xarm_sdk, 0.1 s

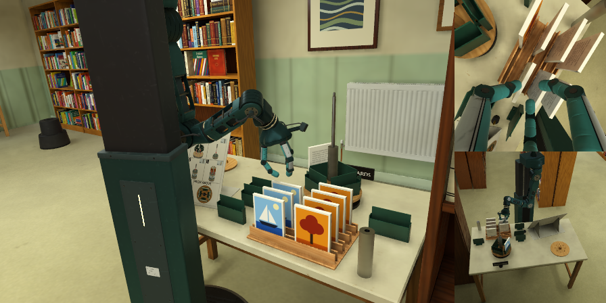R 78 -366 924, -8 -24 -97, -94 34 0, 35, tips 0 -26 152, 22 13 152, -22 13 152. Base. Camera -884 -548 1333, 88 34 -32, 33 -94 -8
arm.set_servo_cartesian([77.5, -366.3, 923.7, -179.8, -14.8, -109.7])
arm.set_gripper_position(202)
arm.move_thumb(0.0, -26.1, 152.3)
arm.move_index(22.3, 12.9, 152.1)
arm.move_middle(-22.3, 12.9, 152.3)
base.move(0.0, 0.0, 0.0)

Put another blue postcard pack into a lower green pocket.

arm.set_servo_cartesian([80.8, -366.7, 899.3, -180.4, -15.2, -109.1])
arm.set_gripper_position(205)
arm.move_thumb(0.0, -26.2, 152.2)
arm.move_index(22.3, 12.8, 151.9)
arm.move_middle(-22.8, 13.4, 151.5)
